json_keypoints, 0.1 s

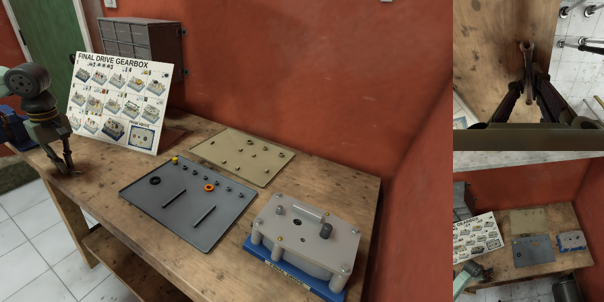R 495 105 20, 0 0 -100, -100 9 0, 11. Base. Camera 221 -553 432, 76 37 -54, 46 -89 4
{"arm": {"points": [494.9, 104.8, 140.4, 510.4, 103.2, 20.5, 479.9, 106.0, 20.4]}, "base": [0.0, 0.0, 0.000]}

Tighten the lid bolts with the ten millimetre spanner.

{"arm": {"points": [495.1, 89.3, 161.7, 505.6, 88.6, 41.7, 485.2, 89.8, 41.7]}, "base": [0.2, -0.1, 0.000]}
